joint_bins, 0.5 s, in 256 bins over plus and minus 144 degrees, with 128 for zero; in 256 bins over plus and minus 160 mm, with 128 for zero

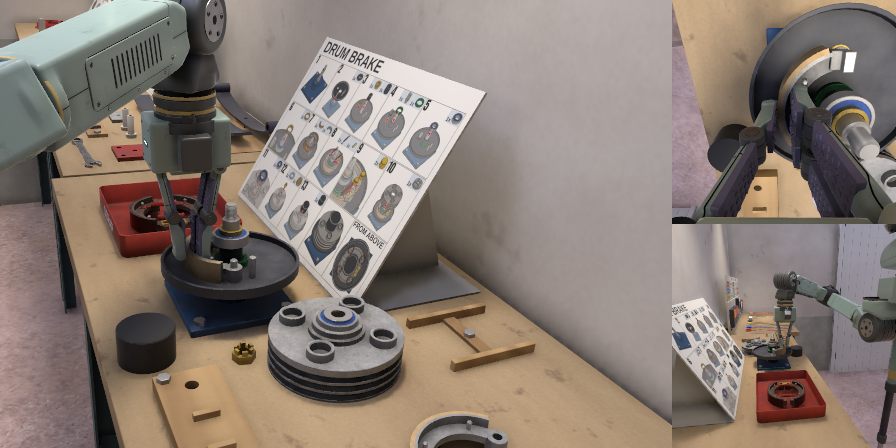R joints 62 102 -68 126 -67 99 -42, 578 29 86, 1 1 -100, 93 36 2, 10. Torso joints 567. Base. Camera 672 -670 410, 9 92 -39, 100 -7 7

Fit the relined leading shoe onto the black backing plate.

128 128 128 128 128 128 128 54 128 128 128 128
